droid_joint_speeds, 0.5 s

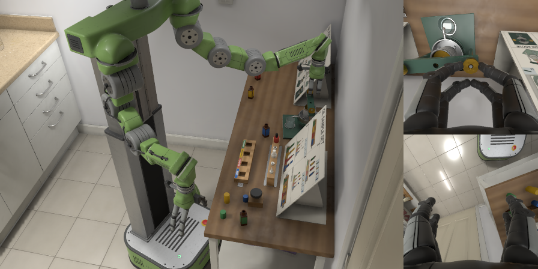R joints 20 -30 74 70 117 151 7, 414 -319 172, 0 0 -100, 0 100 0, 126, tips 18 -74 147, 18 74 147, -18 74 147, -18 -74 147. L joints 43 46 8 52 131 133 19, 507 594 176, 0 0 -100, -35 94 0, 23, tips 18 19 147, 18 -20 147, -18 -7 143, -18 7 143. Torso joints 807. Base. Camera 1014 -1020 1350, -45 61 -66, 83 55 -6

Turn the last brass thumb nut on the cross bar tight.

[0.00, 0.00, 0.00, 0.00, 0.00, 0.00, 0.00, 0.00, 0.000, 0.000, 0.000, 0.000, 0.000, 0.000, 0.000, 0.000, 0.000, 0.000, 0.000, 0.000, -0.03, -0.27, 0.35, -0.04, -0.06, 0.08, -2.09, 0.94, 0.000, -0.003, -0.002, 0.000, 0.002, -0.002, 0.000, 0.000, 0.002, 0.000, -0.002, 0.000, 0.000, 0.000, 0.000, 0.000]
